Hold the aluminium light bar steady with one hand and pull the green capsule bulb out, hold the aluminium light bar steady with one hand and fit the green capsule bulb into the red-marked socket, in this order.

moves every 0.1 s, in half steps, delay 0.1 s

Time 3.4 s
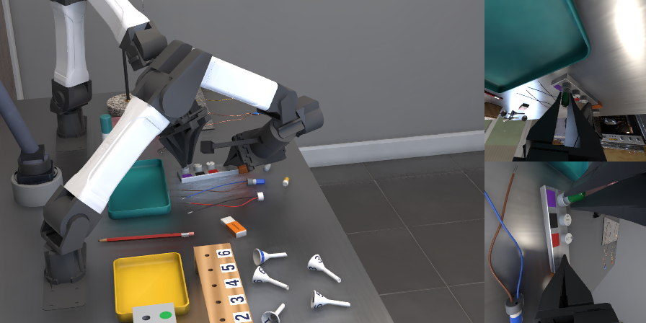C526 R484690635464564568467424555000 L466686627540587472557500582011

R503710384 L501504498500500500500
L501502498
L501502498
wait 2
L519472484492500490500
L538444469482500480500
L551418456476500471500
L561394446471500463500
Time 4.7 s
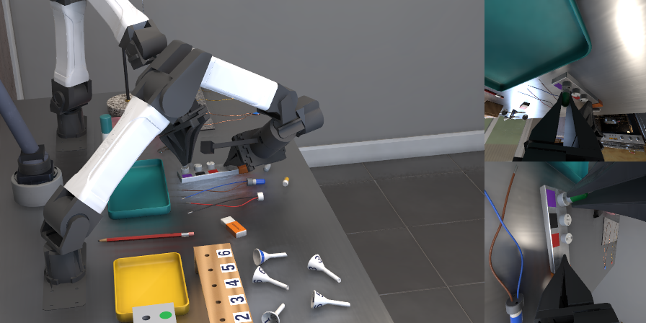C526 R483691635464565567467424556000 L466685626541586471557500582010

L526458492495500492500
L513482506500500500500
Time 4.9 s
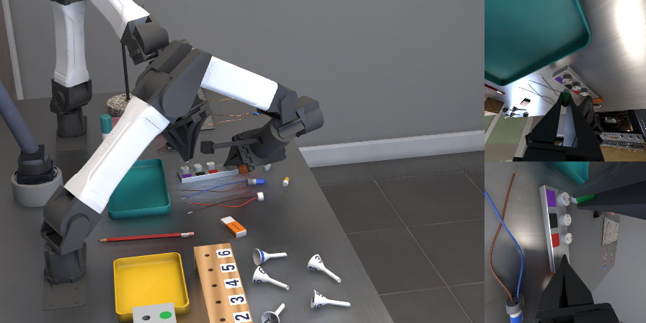C526 R483691635464565567467424556000 L468682626542586470557500582010

L502498513504500505500
hold
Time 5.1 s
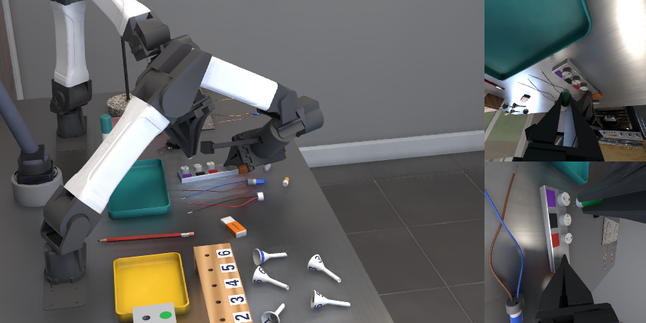C526 R483691635464565567467424556000 L469681626542586471557500582010

hold
L499500502
hold
R507702389 L502500501
R507686401432496477500 L510504504
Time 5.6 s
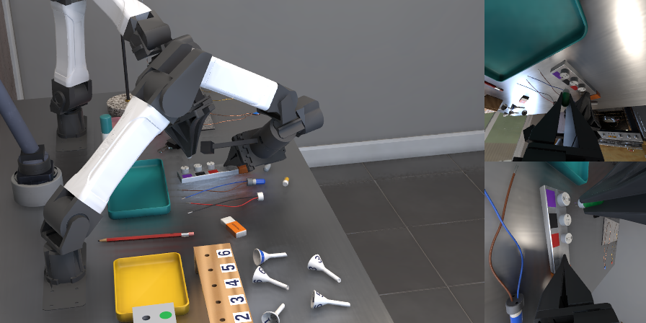C526 R483691635464565567467424556000 L469681627541586471557500582010

R508668411439498481500 L522506506
R507650424445498483500 L535508512502502504500
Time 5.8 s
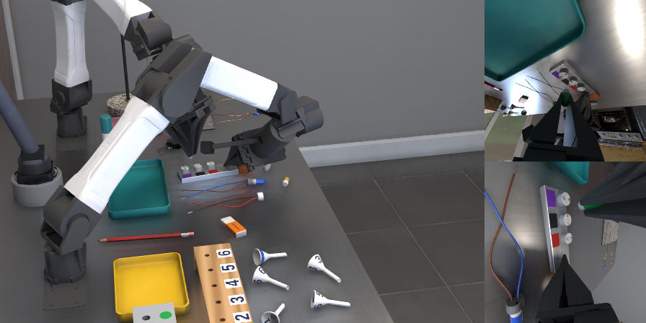C526 R484690635464564568467423555000 L470681628541587472557500582010

R507634436453500485500 L542506512
R509630435 L546506509500502500500
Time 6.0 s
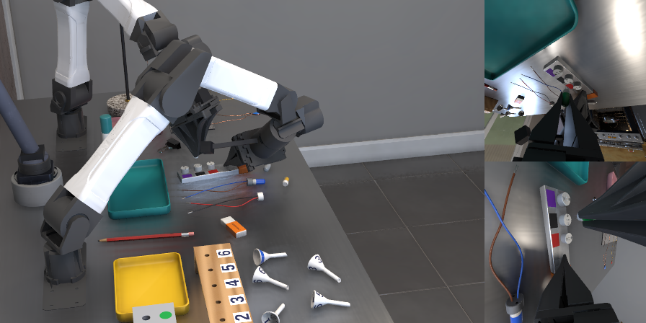C526 R484690635464564568467423555000 L473682629541587472557500582010

L541506506498502499500
L531508503
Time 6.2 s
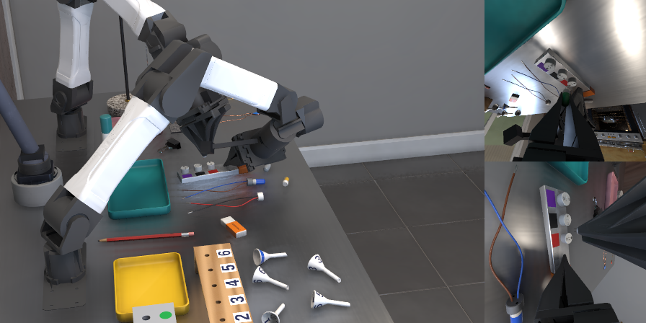C526 R483690635464564568467423555000 L477682630541587472557499582010

R508632437453500485500 L523508500
hold
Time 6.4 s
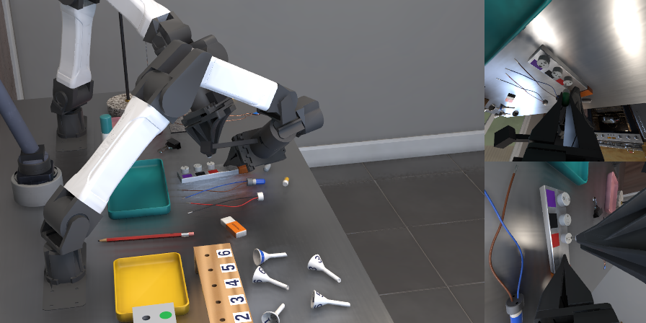C526 R484690635464564568467423555000 L479683631540587472557500582010

hold
hold
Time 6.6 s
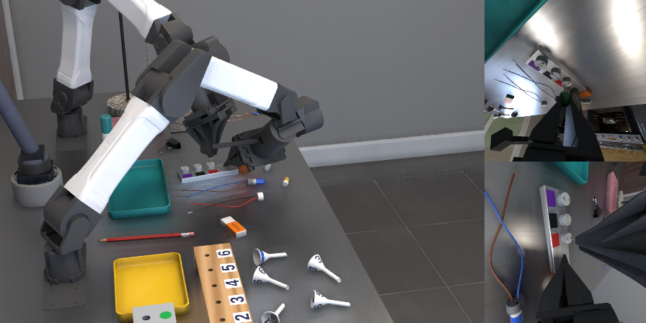C526 R484690635464564568467423555000 L479683631540587473557500582010

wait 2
L509496494497498498500
L506496494497496501500
L506494494
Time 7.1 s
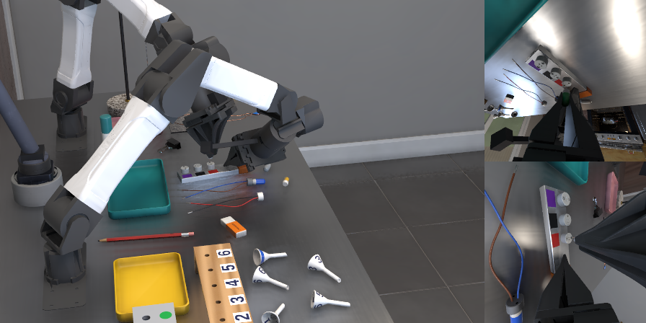C526 R484690635464564568467423555000 L479683631540587473556500583010

L505496496
hold
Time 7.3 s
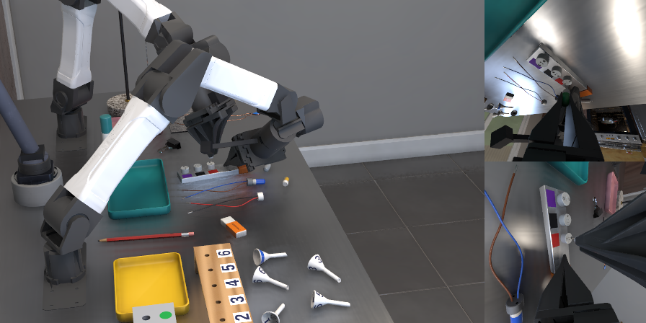C526 R484690635464564568467423555000 L480683631541587472556500583010

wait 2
L497516501502500504500
L493532503505500508500
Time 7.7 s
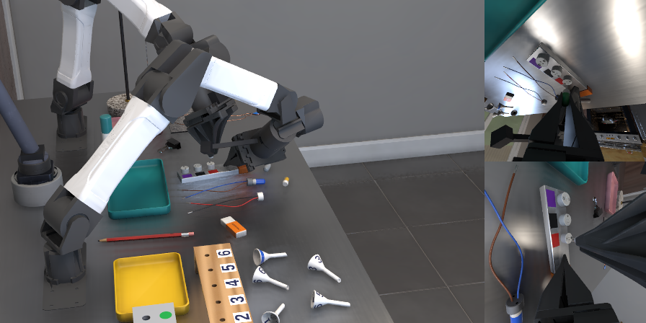C526 R484690635464564568467423555000 L480683631541587472556500583010

L494532506506500509500
L492526505
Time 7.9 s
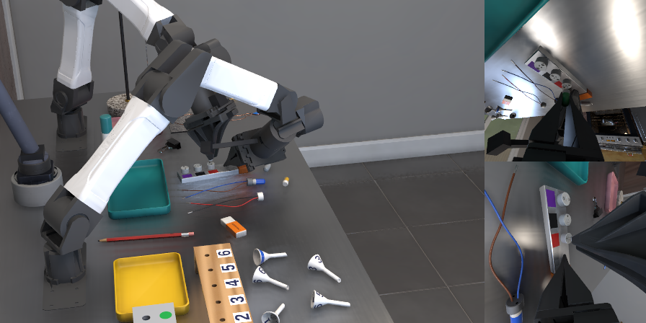C526 R484690635464564568467423555000 L479685631539588474556500583010

L483532513505500510500
L473540521509500515500
L462550524512500519500
L454558528514500523500
L455558531516500524500
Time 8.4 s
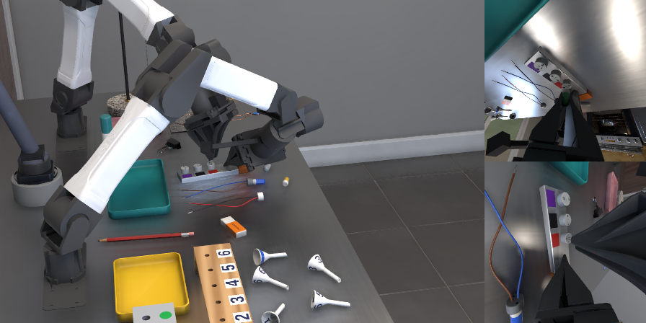C526 R484690635464564568467423555000 L479685631539588474556500583010

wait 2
L446568535518502525500
L438578539520502529500
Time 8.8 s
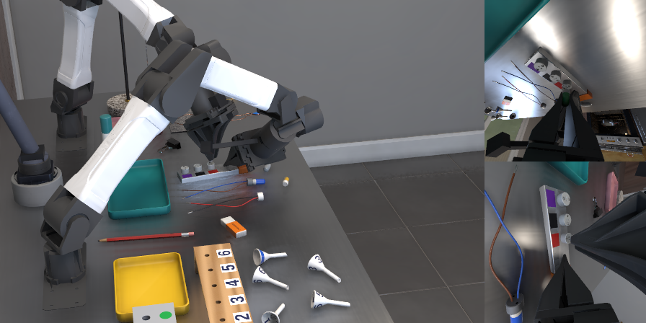C526 R484690635464564568467423555000 L479685631539588474556500583010

L432584545523502531500
L427586549524502534500
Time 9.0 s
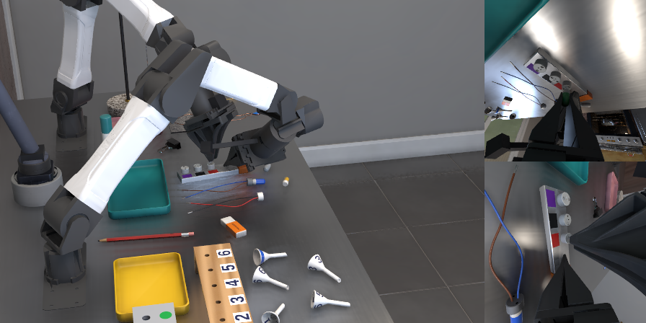C526 R484690635464564568467423555000 L479686631539588473556500583010

L422590555526502537500
L416588556527502540500
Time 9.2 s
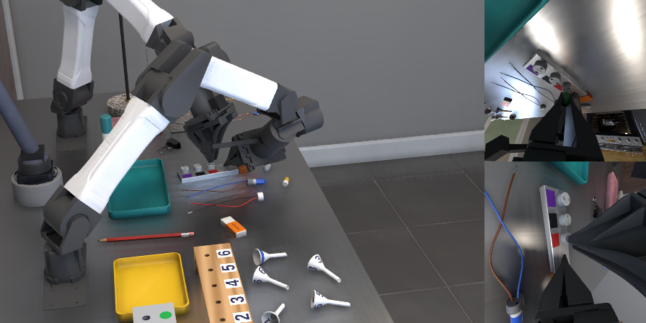C526 R484690635464564568467423555000 L479687631539588474557500583010

L411592560529502541500
L407596563530504542500
L406598562531504545500
hold
hold
L431574547522502533500
L455552531515502521500
L476526516508502510500
L499500502501502498500
L515478491495502490500
L527462483492502483500
L530458481491502480500
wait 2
R508604453463500487500 L513478490495502490500
R508578465473502490500 L502494497499500497517
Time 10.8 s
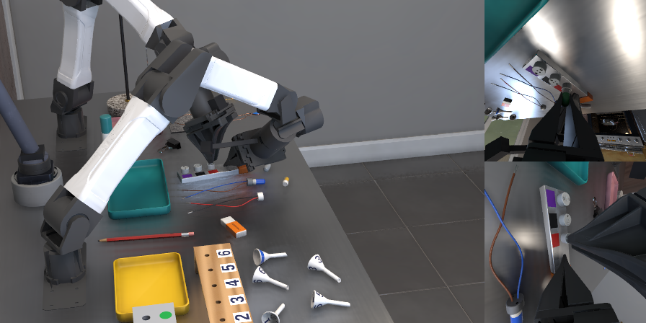C526 R484690635464564568467423555000 L479686630540587473557500582010

R509574466473502490500 L501496498501500498500
R506576468
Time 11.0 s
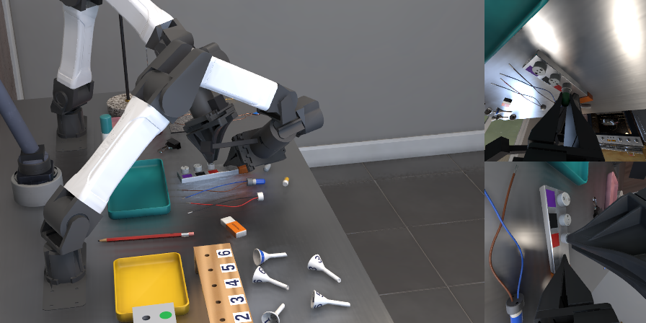C526 R484689635465564569467423554000 L479687630540588473557500582022

hold
R508570468476502490500 L500492500
R506540483485502493500 L499474502
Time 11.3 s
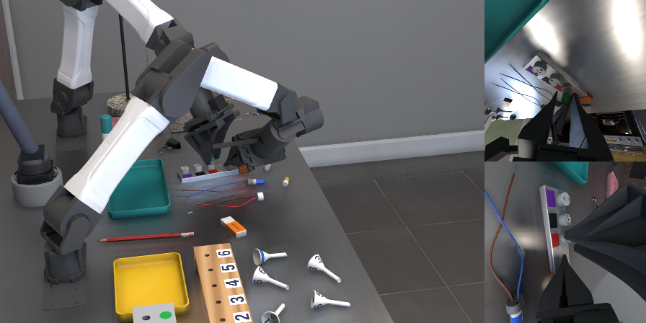C526 R484689635464564569467423554000 L479686631540588473557500582027

R502504492495500497500 L496452502
R510472483498502496500 L491424506
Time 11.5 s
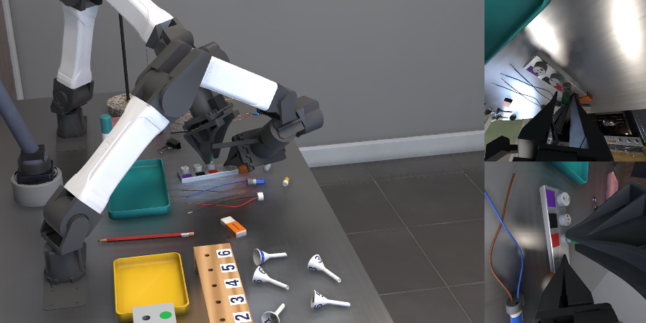C526 R484689635464563569467422554000 L479685631539588473557500582027

R518444471496500495527 L484408511498500496500
R537420452 L472414518
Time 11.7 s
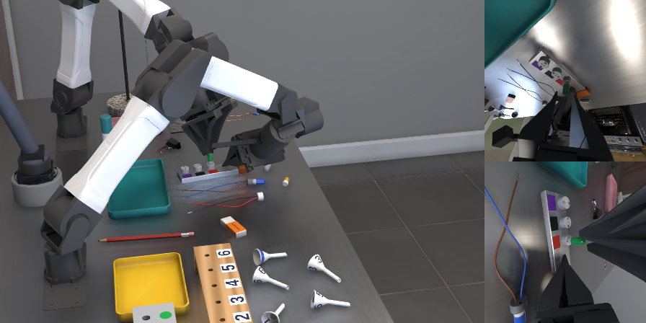C526 R483688633463563568469422555000 L477679632539588474557500582027

R547412442 L465430523
R536434457 L473456517
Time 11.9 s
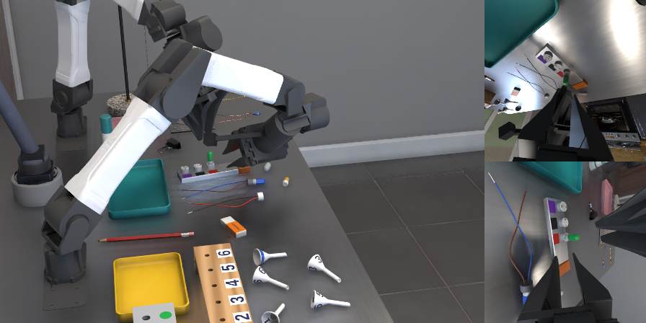C526 R486681628463564567469423556027 L475672634540588473557500582027

R520462479
hold
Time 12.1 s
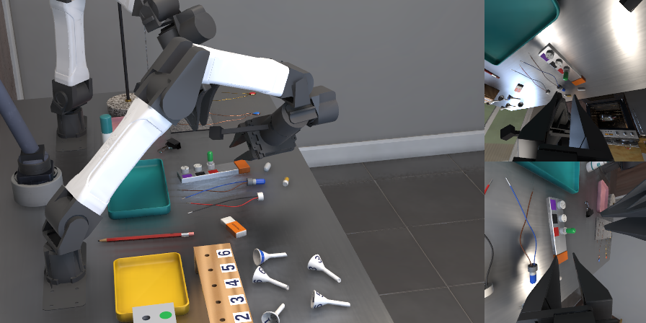C526 R489677625464564568468423555027 L473668635541587472557500582027

hold
hold
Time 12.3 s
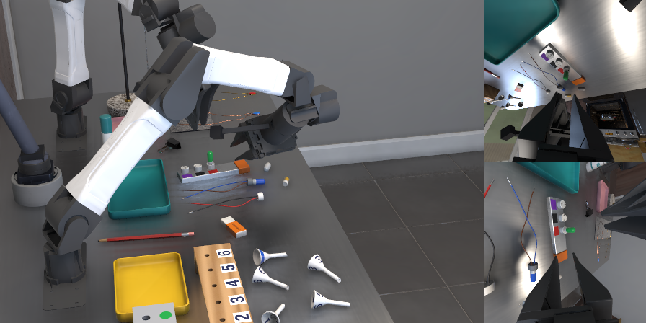C526 R489677624464564568468423555027 L473668635541587472557500582027

hold
hold
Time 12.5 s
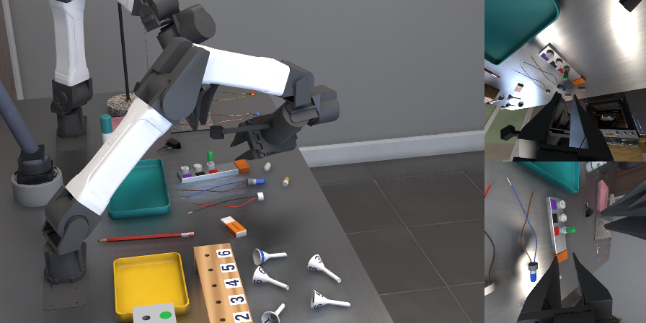C526 R489677624464564568468423555027 L473668635541587472557500582027

hold
hold
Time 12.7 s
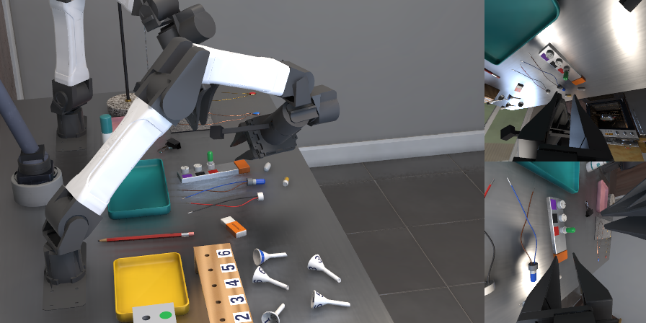C526 R489677624464564568468423555027 L473668635541587472557500582027

hold
hold
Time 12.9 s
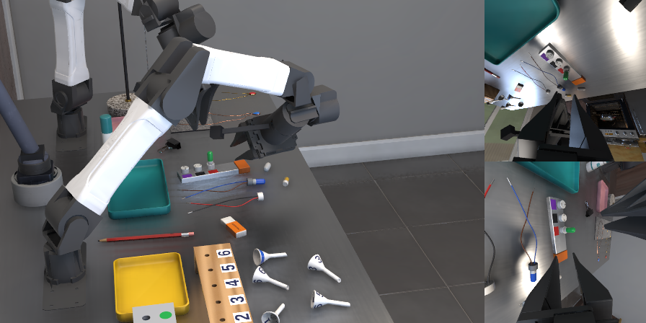C526 R489677624464564568468423555027 L473668635541587472557500582027

hold
hold
hold
hold
hold
R504484498500500496500
done
